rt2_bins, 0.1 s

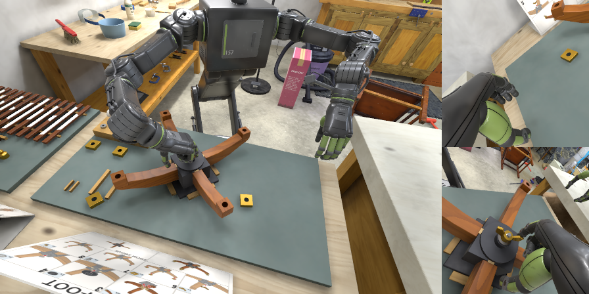R 504 -318 897, -1 1 -100, -20 98 1, 48, tips 15 8 125, 16 98 124, 6 44 74, -10 40 66, -22 39 60. L 584 105 943, 1 1 -100, -86 51 0, 59, tips 15 -10 124, 21 -83 125, 4 -84 125, -12 -84 122, -27 -83 111. Base. Camera 922 -345 1385, -65 24 -72, 28 96 7

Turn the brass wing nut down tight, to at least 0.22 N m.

0 128 128 128 128 128 128 166 128 128 128 128 126 128 128 128 128 128 128 128 128 128 128 128 128 128 128 128 128 99 128 128 128 128 128 128 128 128 128 128 128 128 128 128 128 128 128 128
